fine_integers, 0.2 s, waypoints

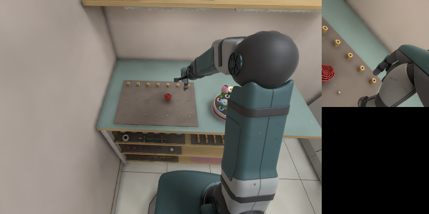R 611 140 161, 0 0 -100, 97 23 0, 33, tips 15 14 124, 15 80 126, 6 43 74. Camera 11 183 790, 56 8 -82, 14 -99 0
61063,14031,16116,19501,24575,-29,3311,1516,1352,12421,1513,8004,12566,616,4322,7382

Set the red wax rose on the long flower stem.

60998,19009,13084,18547,25350,13,3319,1525,1328,12421,1517,7979,12567,616,4326,7352
